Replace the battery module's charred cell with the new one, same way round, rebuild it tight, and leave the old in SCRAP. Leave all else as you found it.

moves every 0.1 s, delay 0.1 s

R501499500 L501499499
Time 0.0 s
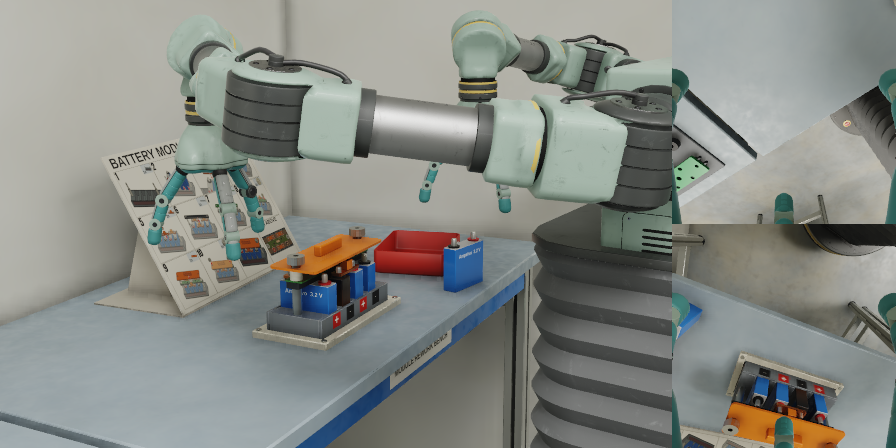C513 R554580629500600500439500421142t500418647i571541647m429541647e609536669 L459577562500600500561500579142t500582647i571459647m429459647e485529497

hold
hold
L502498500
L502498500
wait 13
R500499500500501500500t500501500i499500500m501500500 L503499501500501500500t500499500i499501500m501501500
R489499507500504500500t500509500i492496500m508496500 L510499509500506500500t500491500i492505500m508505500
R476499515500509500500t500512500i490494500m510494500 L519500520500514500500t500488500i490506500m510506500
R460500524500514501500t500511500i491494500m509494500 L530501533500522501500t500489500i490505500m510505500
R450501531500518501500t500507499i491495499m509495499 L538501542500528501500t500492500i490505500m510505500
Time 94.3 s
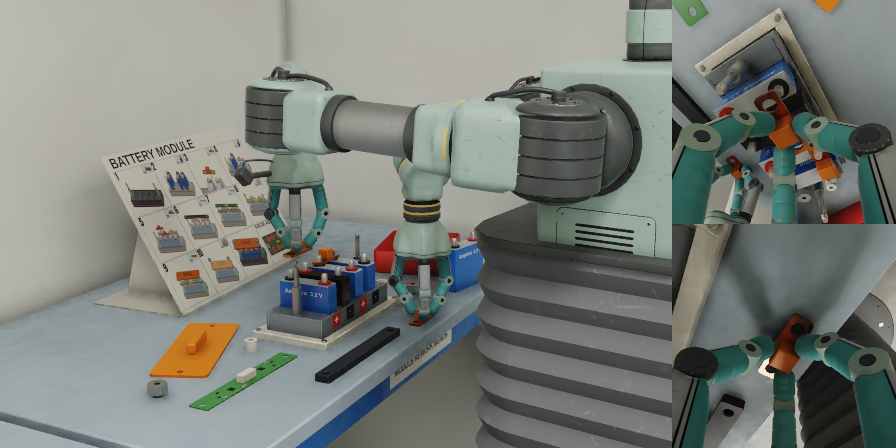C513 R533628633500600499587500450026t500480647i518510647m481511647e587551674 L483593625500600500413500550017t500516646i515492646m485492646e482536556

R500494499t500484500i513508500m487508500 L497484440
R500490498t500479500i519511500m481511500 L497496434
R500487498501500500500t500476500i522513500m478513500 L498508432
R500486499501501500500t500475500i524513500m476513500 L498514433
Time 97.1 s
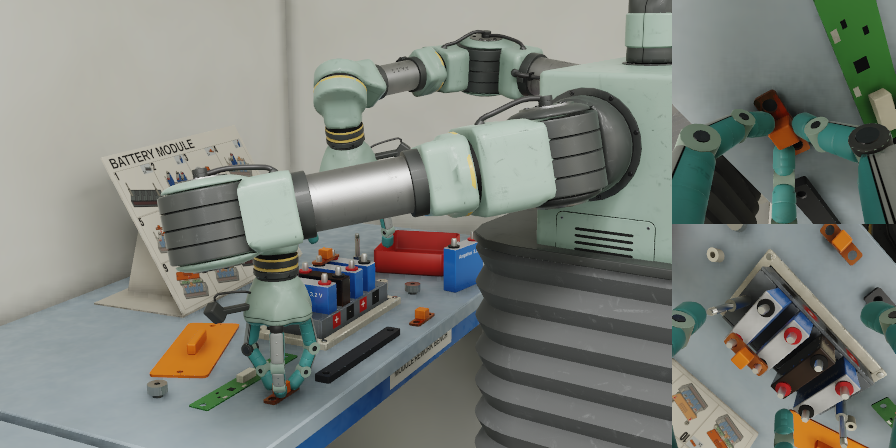C513 R504593636510596527467529410123t500430646i560535647m440535646e560530654 L479628559501600500413501550017t500516646i515492646m485491646e469556490

R482498502503515499500
R485500502503511500500
R487504502501506500500
R490506502
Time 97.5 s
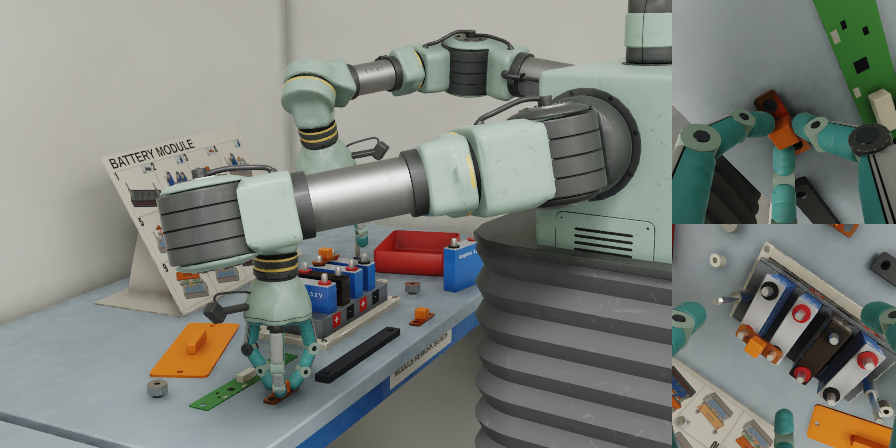C513 R497593637516595528454532418123t500430646i560535647m440535646e554530647 L479628559501600500413501550017t500516646i515492646m485491646e469556490

R494508501
R497509501
R500509500
R501508500
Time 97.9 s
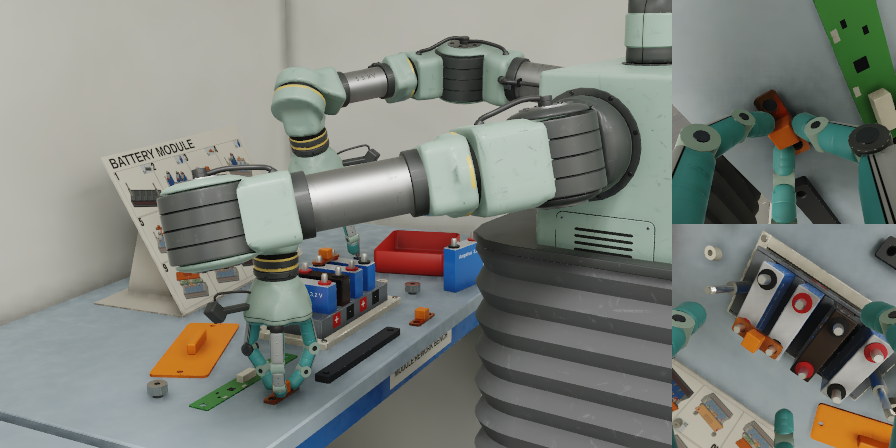C513 R495596637516595528453532418123t500430646i560535647m440535646e552533645 L479628559501600500413501550017t500516646i515492646m485491646e469556490

R502505500
hold
hold
hold
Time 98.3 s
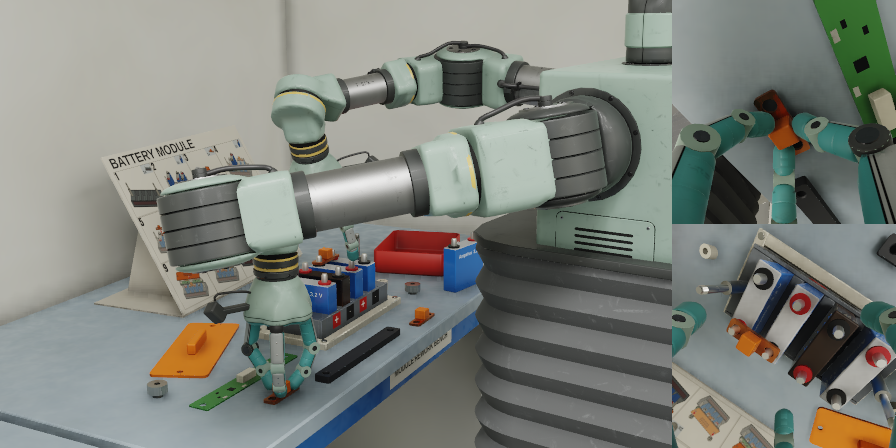C513 R495598637516595528453532418123t500430646i560535647m440535646e552534645 L479628559501600500413501550017t500516646i515492646m485491646e469556490

hold
hold
L502498501
R503499501 L502498502
hold
L502499501
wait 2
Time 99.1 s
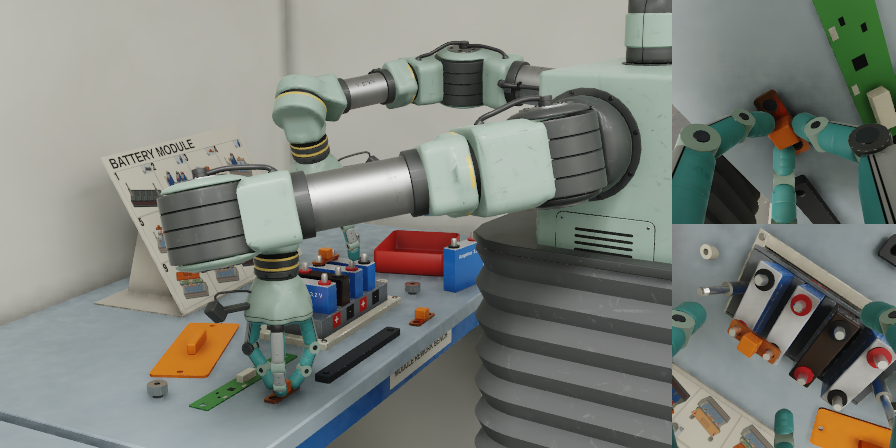C513 R495598638516595528453532418123t500430646i560535647m440535646e552534646 L479628559501600500413501550017t500516646i515492646m485491646e469556491

R501510500
R501522499 Lt500497498i492502497m508502497
R501531499
R502529500
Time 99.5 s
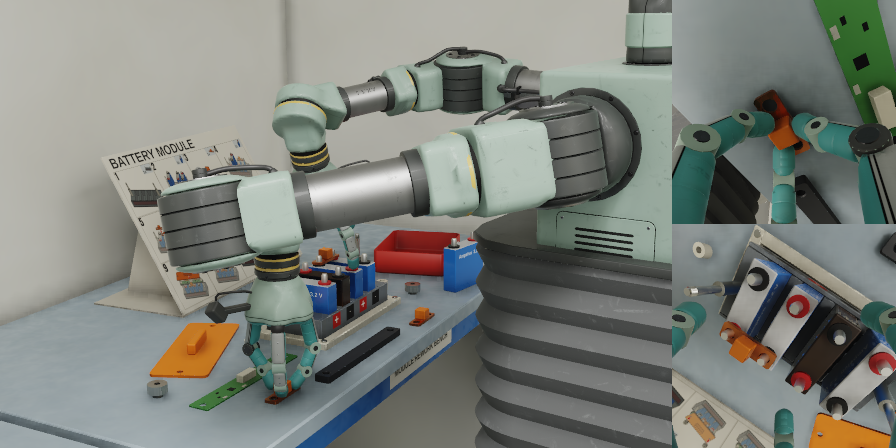C513 R495604637516595528454532418123t500430646i560535647m440535646e552539646 L479628559501600500413501550017t500516646i515491646m485491646e469556491

R502523500
R502516500
R502508500
hold
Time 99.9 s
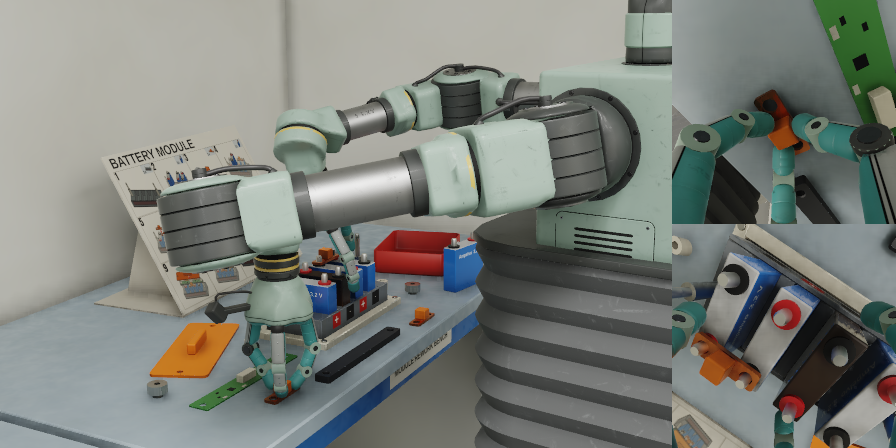C513 R495612637516595528454532418123t500430646i560535647m440535646e551544645 L479628559501600500413501550017t500516646i515491646m485491646e469556491

hold
Ri492495500m508495500
Ri476487501m523486501
Ri477487501m523487501
Ri478488499m522488499
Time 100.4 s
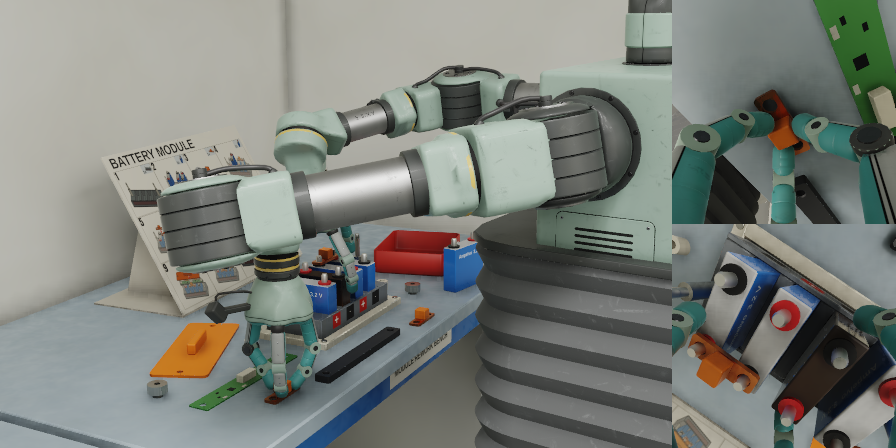C513 R495612637516595528454532417108t500430646i550528647m449528647e551544645 L479628559501600500413501550017t500516646i515491646m485491646e469556491

Ri476489498m525490498
R502499501i476491498m524492498
Ri476493498
hold
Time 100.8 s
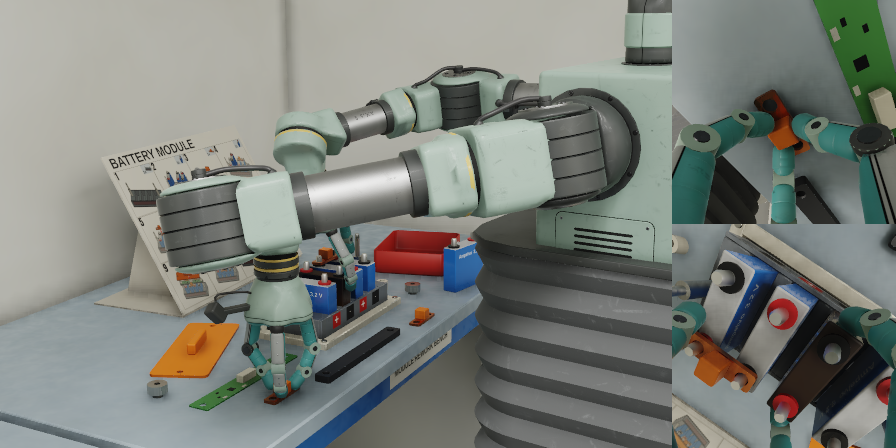C513 R495612637516595528454532417105t500430646i550524648m449525647e551544645 L479628559501600500413501550017t500516646i515491646m485491646e469556491

hold
R502487502 Lt500499499i496501498m504501498
R502476501 Lt500501500i499500500m501500500
R502466501 Lt500501500i501499500m499499500
R503464500 Lt500503500i502499500m498499500
